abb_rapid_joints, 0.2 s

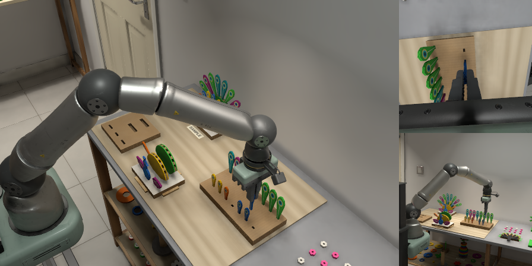R joints 42 38 6 76 -5 66 -124, 521 -374 159, 0 -1 -100, -100 2 0, 5. Torso joints 463. Camera 12 -855 971, 43 62 -65, 82 -58 0
MoveAbsJ [41.7,37.7,6.4,76.0,-4.8,66.0,-123.8], vmax, fine, tool0;
g_MoveTo 4.5;
Set_torso [462.7];

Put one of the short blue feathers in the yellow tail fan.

MoveAbsJ [39.0,31.6,6.5,81.5,-5.4,66.3,-120.5], vmax, fine, tool0;
g_MoveTo 6.0;
